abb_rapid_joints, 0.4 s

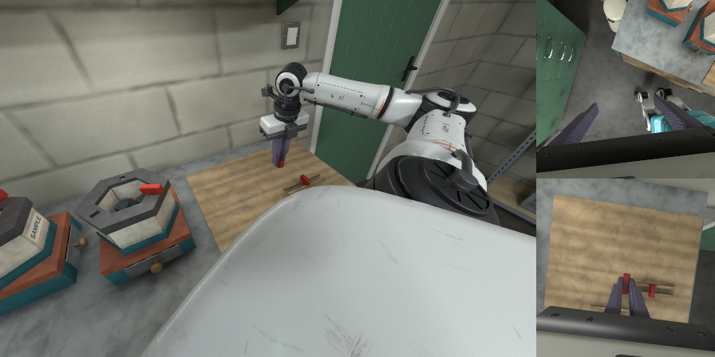R joints 106 104 -100 109 -99 89 37, 332 -565 959, 14 -10 -98, -53 -85 1, 13. L joints -7 136 37 96 -40 104 -149, 348 310 1255, 0 0 -100, 0 -100 0, 128. Torso joints 375. Base. Head -62 41. Camera 109 -74 1352, 35 -66 -66, -88 -47 0
T_ROB_R: MoveAbsJ [106.3,104.1,-100.4,109.2,-98.6,88.8,37.2], vmax, fine, tool0;
T_ROB_R: g_MoveTo 13.2;
T_ROB_L: MoveAbsJ [-7.1,136.0,36.9,96.0,-40.1,103.8,-148.9], vmax, fine, tool0;
T_ROB_L: g_MoveTo 128.0;
Set_torso [375.3];
Set_base [0.0,0.0,0.0];
Set_head [-62.0,41.3];

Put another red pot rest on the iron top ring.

T_ROB_R: MoveAbsJ [105.6,88.8,-97.6,108.3,-95.0,91.2,50.8], vmax, fine, tool0;
T_ROB_R: g_MoveTo 0.0;
T_ROB_L: MoveAbsJ [-7.1,135.9,36.9,95.9,-40.1,103.9,-148.9], vmax, fine, tool0;
